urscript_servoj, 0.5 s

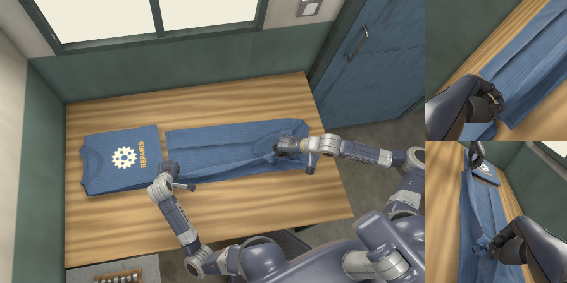R joints 39 77 -89 105 70 -52 11, 464 -8 140, 5 8 -100, 54 83 10, 0, tips 14 40 126, 21 52 126, 3 52 125, -13 47 122, -28 49 109. L joints 72 37 -41 92 48 -88 -32, 465 429 82, 0 0 -100, -97 22 0, 0, tips 17 -46 124, 26 -56 125, 4 -51 125, -12 -50 122, -28 -51 109. Torso joints 518. Base. Camera 83 357 1314, 38 -8 -92, -18 -98 2
servoj([0.6743, 1.3468, -1.5610, 1.8278, 1.2228, -0.9032, 0.1912]) # right
rq_move(255) # right
set_thumb([0.014, 0.040, 0.126]) # right
set_index([0.021, 0.052, 0.126]) # right
set_middle([0.003, 0.052, 0.125]) # right
set_ring([-0.013, 0.047, 0.122]) # right
set_little([-0.028, 0.049, 0.109]) # right
servoj([1.2639, 0.6439, -0.7182, 1.6067, 0.8376, -1.5287, -0.5548]) # left
rq_move(255) # left
set_thumb([0.017, -0.046, 0.124]) # left
set_index([0.026, -0.056, 0.125]) # left
set_middle([0.004, -0.051, 0.125]) # left
set_ring([-0.012, -0.050, 0.122]) # left
set_little([-0.028, -0.051, 0.109]) # left
set_torso([0.518])
set_base([0.000, 0.000, 0.0000])

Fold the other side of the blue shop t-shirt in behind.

servoj([0.6907, 1.3641, -1.5599, 2.0819, 1.0343, -1.0460, 0.5598]) # right
set_thumb([0.020, 0.082, 0.103]) # right
set_index([0.019, 0.029, 0.115]) # right
set_middle([0.005, 0.041, 0.120]) # right
servoj([1.3556, 0.5731, -0.7099, 1.7198, 0.8189, -1.6017, -0.5675]) # left
rq_move(254) # left
set_thumb([0.021, -0.080, 0.103]) # left
set_index([0.020, -0.039, 0.117]) # left
set_middle([0.005, -0.041, 0.120]) # left
set_little([-0.028, -0.050, 0.109]) # left
set_base([0.000, 0.000, 0.0001])
